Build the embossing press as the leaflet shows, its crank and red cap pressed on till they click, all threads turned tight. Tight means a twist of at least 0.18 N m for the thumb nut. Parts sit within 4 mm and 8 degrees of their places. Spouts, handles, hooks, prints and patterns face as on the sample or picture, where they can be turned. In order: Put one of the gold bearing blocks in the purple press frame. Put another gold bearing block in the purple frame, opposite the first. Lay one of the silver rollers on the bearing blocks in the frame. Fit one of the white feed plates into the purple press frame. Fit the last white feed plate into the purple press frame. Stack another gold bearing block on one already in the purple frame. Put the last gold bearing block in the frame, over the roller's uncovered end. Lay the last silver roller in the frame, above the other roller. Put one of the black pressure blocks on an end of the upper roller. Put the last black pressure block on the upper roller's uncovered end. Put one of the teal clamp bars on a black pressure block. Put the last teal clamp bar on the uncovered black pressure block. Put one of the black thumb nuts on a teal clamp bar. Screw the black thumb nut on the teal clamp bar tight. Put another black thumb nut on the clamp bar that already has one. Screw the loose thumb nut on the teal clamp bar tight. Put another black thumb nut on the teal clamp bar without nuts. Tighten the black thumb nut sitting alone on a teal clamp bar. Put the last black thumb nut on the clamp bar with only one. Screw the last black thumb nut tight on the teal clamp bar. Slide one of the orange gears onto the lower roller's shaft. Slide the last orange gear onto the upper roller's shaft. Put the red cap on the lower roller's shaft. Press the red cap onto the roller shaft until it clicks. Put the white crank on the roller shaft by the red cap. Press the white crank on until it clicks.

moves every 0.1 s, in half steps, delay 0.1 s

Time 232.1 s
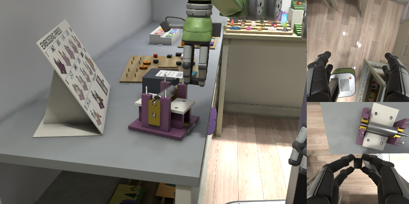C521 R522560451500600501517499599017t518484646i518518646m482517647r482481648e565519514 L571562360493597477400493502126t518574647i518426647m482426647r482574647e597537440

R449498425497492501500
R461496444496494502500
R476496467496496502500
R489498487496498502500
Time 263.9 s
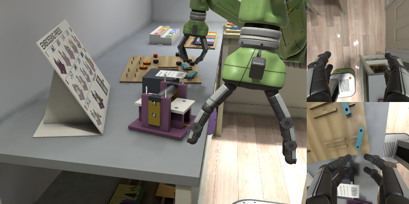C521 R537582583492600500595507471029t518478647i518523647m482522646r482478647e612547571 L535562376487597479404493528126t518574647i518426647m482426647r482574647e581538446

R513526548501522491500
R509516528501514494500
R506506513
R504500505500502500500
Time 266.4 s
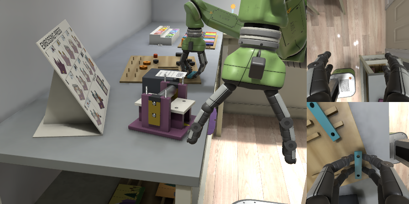C521 R540597594500600500592500461016t518485647i518517647m482516647r482484647e611553572 L535562376487597479404493528126t518574647i518426647m482426647r482574647e581538446

R502500501i500492498m500492498r500503500
Rt500503498i500492497m500492497r500504499
Rt500505497r500506498
Rt500506497m500494497r500508497
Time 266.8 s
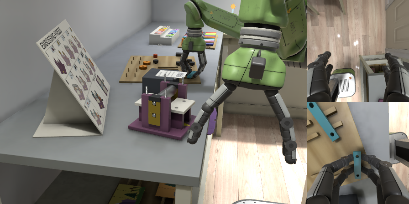C521 R540597594500600500592500461015t518484647i518514647m482514647r482483647e611553572 L535562376487597479404493528126t518574647i518426647m482426647r482574647e581538446

hold
hold
hold
hold
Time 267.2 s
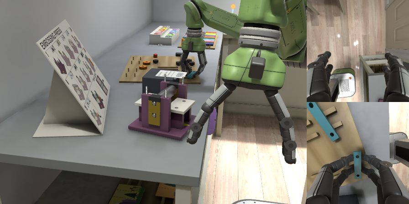C521 R540598594500600500592500461014t518484646i518514647m482515646r482484647e611553572 L535562376487597479404493528126t518574647i518426647m482426647r482574647e581538446

R503500499
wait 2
R502486501
R501468498
R498448487500496500500
R493436473500490500500
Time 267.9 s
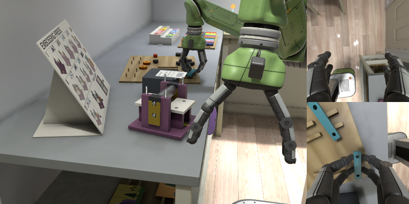C521 R540593593500600500592500462014t518484646i518514647m482515646r482484647e611549572 L535562376487597479404493528126t518574647i518426647m482426647r482574647e581538446

R484436449500480500500
R478444428500474500500
R475450417501472503500
R474452415499470509500
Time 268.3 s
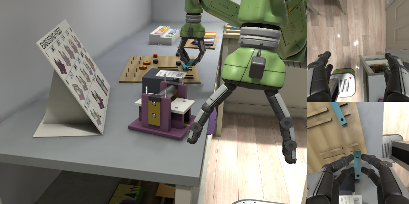C521 R536580581499600501597501477014t518484646i518514647m482515646r482484647e608542571 L535562376487597479404493528126t518574647i518426647m482426647r482574647e581538446

R475454413498468515500
R475454413497468517500
R475458410498468515500
R471466408498466511500
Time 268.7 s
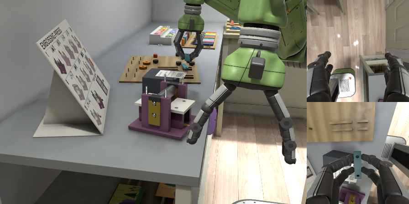C521 R529570561489599499599511500014t518484646i518514647m482515646r482484647e605540568 L535562376487597479404493528126t518574647i518426647m482426647r482574647e581538446

R471472405500466504500
R469476404501466498500
R470478407502466492500
R469480411503468488500
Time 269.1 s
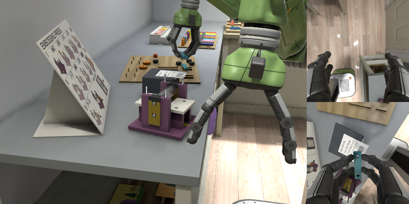C521 R523564540489599498596511526014t518484646i518514647m482515646r482484647e594534561 L535562376487597479404493528126t518574647i518426647m482426647r482574647e581538446

R469482411504468486500
R470484410504468486500
R470490407501468491500
R471494405499466497500e449472446 Le498502499
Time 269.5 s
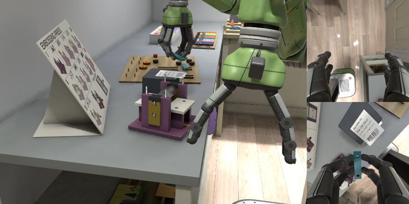C521 R515561517501600500586499551014t518484646i518514647m482515646r482484647e580524550 L535562376487597479404493528126t518574647i518426647m482426647r482574647e581538446

R469498404498464499500e452474443
R469502404497464501500e452478441
R467504403496466502500e456478441
R467504403498466503500e457478436 Le499498497
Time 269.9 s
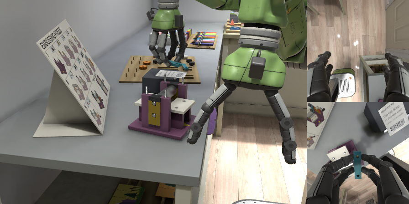C521 R509561498502600501571498570014t518484646i518514647m482515646r482484647e570517536 L535562376487597479404493528126t518574647i518426647m482426647r482574647e581539446

R467506403498466503500
R471508405496466502500
R474514419496470502500
R479520438496478502500
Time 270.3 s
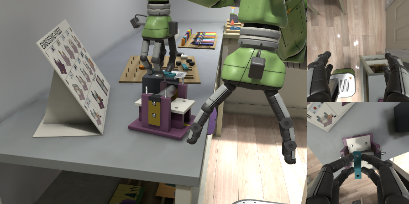C521 R503563476502600501551499586014t518484646i518514647m482515646r482484647e561510522 L535562376487597479404493528126t518574647i518426647m482426647r482574647e581538446

R488520465496488502500
R496516488496494502500
R497508501
R500502504
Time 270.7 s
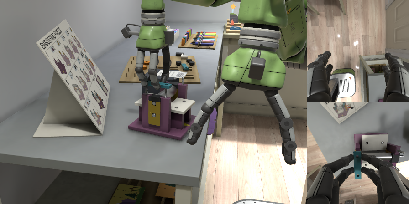C521 R500567469501600500543500590014t518484646i518514647m482515646r482484647e559509519 L535562376487597479404493528126t518574647i518426647m482426647r482574647e581538446

hold
hold
hold
R504498505
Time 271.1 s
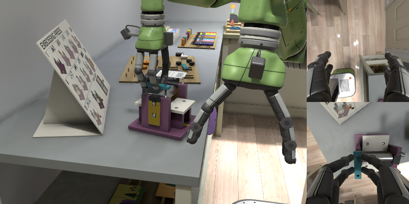C521 R500568469501600499543501590014t518484646i518514647m482515646r482484647e559509519 L535562376487597479404493528126t518574647i518426647m482426647r482574647e581538446

hold
R504498505
R505500503
R503506502
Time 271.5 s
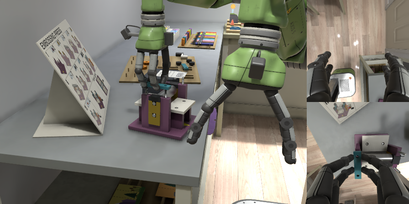C521 R500568470501600499543501590014t518484646i518514647m482515646r482484647e559510520 L535562376487597479404493528126t518574647i518426647m482426647r482574647e581538446

R503512502
R503514502
R503516502
R503518502
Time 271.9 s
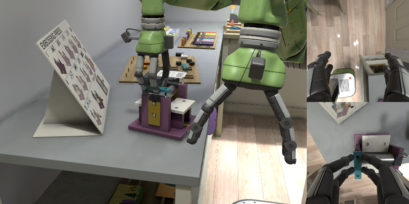C521 R500571469501600499543501590014t518484646i518514647m482515646r482484647e559511520 L535562376487597479404493528126t518574647i518426647m482426647r482574647e581538446

R503516502
R503510502
hold
hold
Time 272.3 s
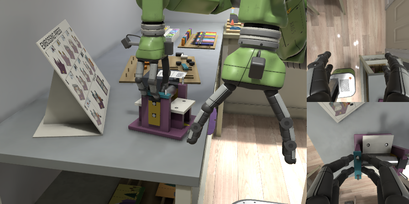C521 R500574469501600499543501590014t518484646i518514647m482515646r482484647e559513520 L535562376487597479404493528126t518574647i518426647m482426647r482574647e581538446

hold
hold
hold
R504498505
hold
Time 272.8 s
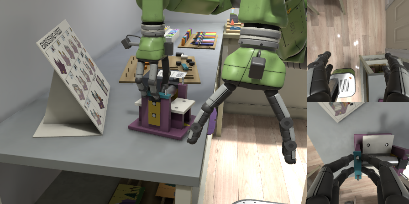C521 R500574469501600499543501590014t518484646i518514647m482515646r482484647e560513520 L535562376487597479404493528126t518574647i518426647m482426647r482574647e581538446

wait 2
Rt500501500i500501500m500500501r500501500
Rt500501500i500499500m500499500r500501500
Rt500499500i500501500m500501500r500499500
Rt500498500i500501500r500498500
Rt500497500i500502500m500502500r500498500
Rt500497500i500502500m500503500r500497500
Ri500504500m500504500r500496500
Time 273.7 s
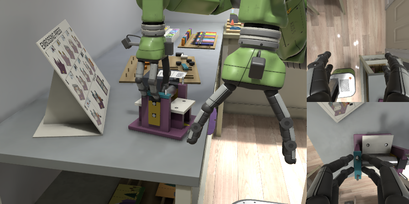C521 R500574470501600499543500590020t518482646i518517647m482517647r482482647e560513520 L535562376487597479404493528126t518574647i518426647m482426647r482574647e581538446

hold
Rt500499500r500498500
Rm500501500
Rm500501500
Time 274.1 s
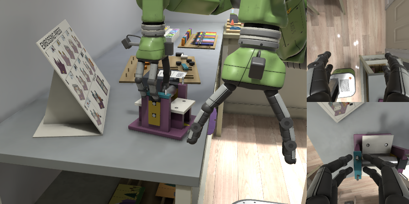C521 R500574470501600499543501590025t518479646i518521647m482521647r482479647e560513520 L535562376487597479404493528126t518574647i518426647m482426647r482574647e581538446

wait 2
R503484502t500498501i500502500m500502500r500499500
R504470505
R507456516500504500500t500498500
R512450535501506498500
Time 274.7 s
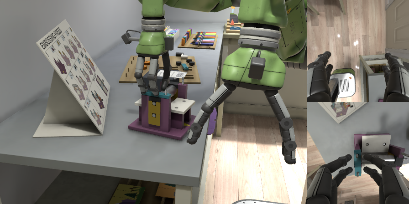C521 R501568471500600499544501590029t518478647i518522647m482522647r482478647e560512521 L535562376487597479404493528126t518574647i518426647m482426647r482574647e581538446

R518458562501510498500
R522474588500516500500
R525486602501520498500
R527490607501520498500
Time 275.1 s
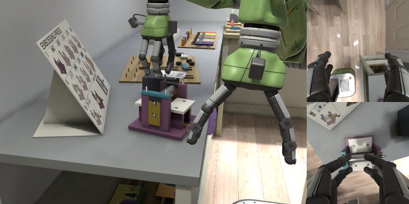C521 R504562487500600498554501584029t518477647i518523647m482523647r482478647e566516532 L535562376487597479404493528126t518574647i518426647m482426647r482574647e581538446

R525494606501520498500
R522496607504520498500
R515496607504520498500
R510498607501518498500
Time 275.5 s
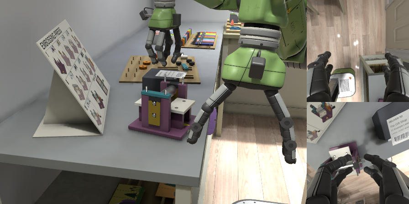C521 R509560513500600498567501574029t518477647i518523647m482523647r482478647e574520546 L535562376487597479404493528126t518574647i518426647m482426647r482574647e581538446

R508502607501518498500
R508504607503520499500
R512508608503520499500
R518512609503520499500
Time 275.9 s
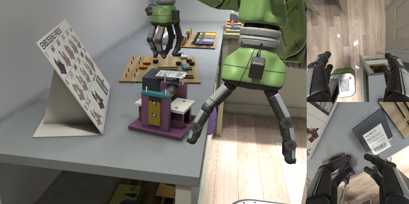C521 R510561536500600498577501564029t518477647i518523647m482523647r482478647e580522557 L535562376487597479404493528126t518574647i518426647m482426647r482574647e581538446

R518514606501520498500
R515514607501520498500
R508516607503518499500
R503516607503518499500
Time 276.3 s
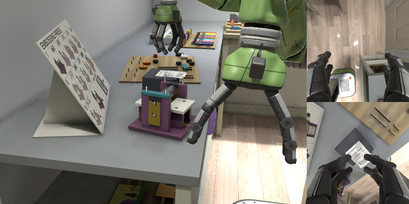C521 R512564556500600499584501554029t518477647i518523647m482523647r482478647e585526565 L535562376487597479404493528126t518574647i518426647m482426647r482574647e581538446

R501514606501520498500
R500514605501520498500
R503514604503518499500
R510516599502518501500
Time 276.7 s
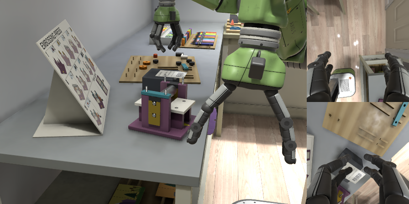C521 R512568582501600499592500539029t518477647i518523647m482523647r482478647e585527573 L535562376487597479404493528126t518574647i518426647m482426647r482574647e581538446

R526522593502518501500
R543528584502516501500
R555532580502516501500
R558534577503516499500
